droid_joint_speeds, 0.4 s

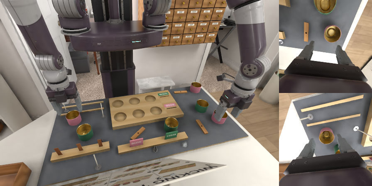R joints 15 35 39 113 0 -7 -15, 309 -253 81, 0 0 -100, 0 100 0, 72. L joints 23 61 14 75 0 31 -23, 491 374 83, -1 0 -100, 0 100 0, 72. Torso joints 895. Base. Camera 796 -77 513, -76 20 -62, 24 97 1

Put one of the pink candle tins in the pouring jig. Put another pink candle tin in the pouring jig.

[0.00, 0.00, 0.00, -0.01, 0.00, 0.01, 0.00, 0.23, 0.16, -0.18, 0.14, 0.26, 0.00, -0.22, -0.16, 0.23, 0.000, 0.000, 0.000, 0.000]
